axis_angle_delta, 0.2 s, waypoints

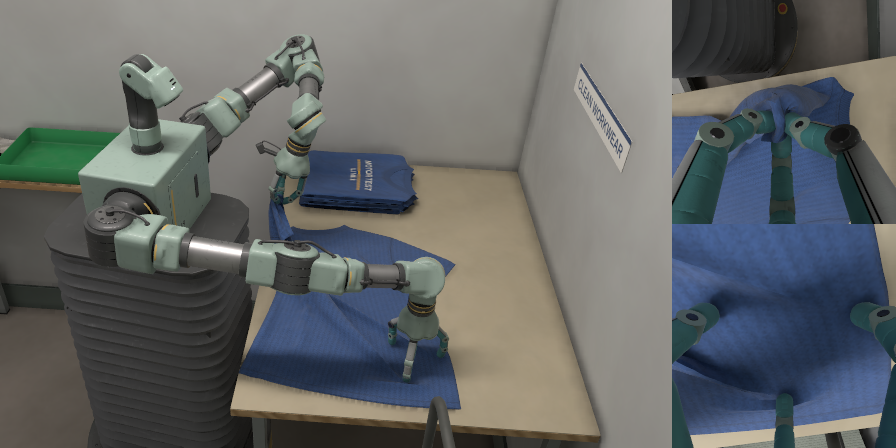R 663 -77 822, -1 0 -100, 82 -58 -1, 114, tips 0 -65 146, 57 33 146, -55 33 147. L 256 237 985, -27 -4 -96, -48 87 10, 4, tips 0 6 147, 10 -8 147, -8 -7 147. Base. Camera 680 -1142 1936, -16 80 -58, 97 22 4

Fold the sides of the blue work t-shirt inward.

right position: -0.5 -0.2 1.7; rotation: 0.28 -0.04 -0.96 1.3; gripper: 11.4; thumb: 0.0 0.0 0.0; index: 0.0 0.0 0.0; middle: -0.1 0.0 0.0
left position: 0.2 0.0 -0.5; rotation: -0.39 -0.65 0.65 0.2; gripper: 3.3; thumb: 0.0 -2.8 -2.0; index: -3.1 2.0 -2.8; middle: 3.1 2.1 -2.8
base: 0.0 0.0 0.0
